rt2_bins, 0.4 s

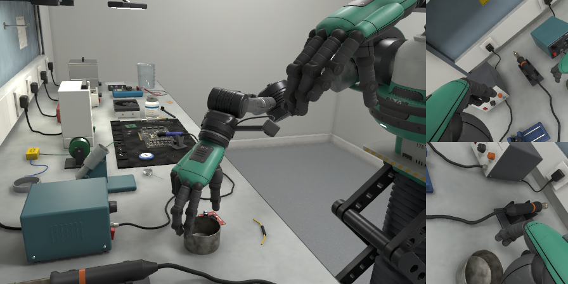R 617 88 913, 0 -1 -100, 77 64 -1, 91, tips 15 -5 125, 23 100 126, 7 101 126, -10 40 66, -21 39 59. L 506 270 1172, 0 0 -100, -100 0 0, 96, tips 15 12 123, 21 -106 124, 4 -106 125, -13 -107 122, -28 -104 102. Camera 784 639 1268, -30 -89 -34, -95 30 4

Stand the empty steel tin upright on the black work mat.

0 127 128 105 128 128 128 26 128 127 127 128 128 128 128 128 127 128 128 128 128 128 128 128 128 128 128 128 128 0 128 128 128 128 128 128 128 128 128 128 128 128 128 128 128
